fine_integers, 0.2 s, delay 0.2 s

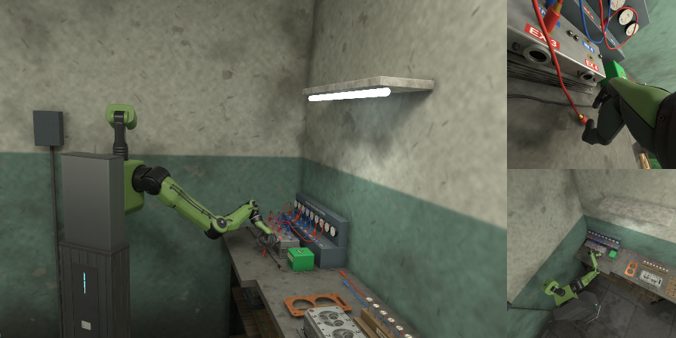R 419 -581 837, -28 1 -96, -5 -100 0, 14, tips 17 27 107, 17 68 108, 7 44 74, -10 40 66. Base. Camera -1133 -1007 1513, 94 31 -16, 32 -95 5
41924,-58063,83692,-31045,804,4413,1423,1662,2659,10667,1712,6786,10769,662,4377,7363,-992,3987,6572,0,0,0

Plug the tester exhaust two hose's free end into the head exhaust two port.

41884,-57860,80816,-31212,-761,4524,1467,1665,2650,10690,1697,6835,10771,662,4373,7340,-995,4000,6501,1,0,0
